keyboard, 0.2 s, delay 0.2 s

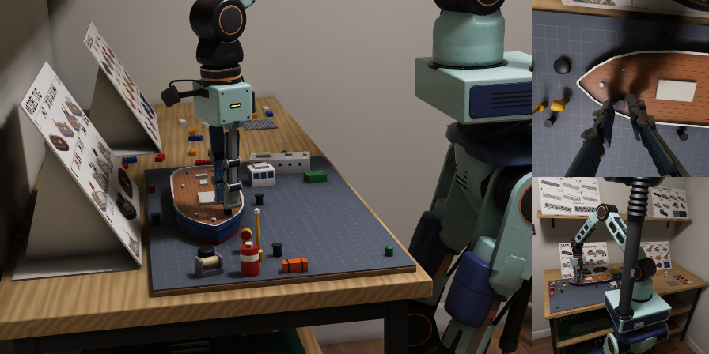R -80 422 1371, 0 100 0, -47 0 88, 22. Base. Camera 1321, -1 28 96, 100 4 0

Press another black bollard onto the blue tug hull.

> d20 r2 s29 z5
